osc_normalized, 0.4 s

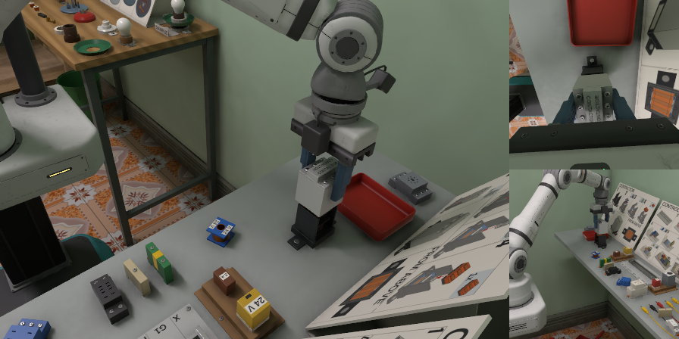R 603 400 118, 0 1 -100, 100 5 0, 50. Camera 880 30 502, -59 50 -63, 62 79 4

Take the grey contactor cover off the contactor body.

[0.095, -0.362, -0.004, 0.000, 0.000, 0.000, 0.24]
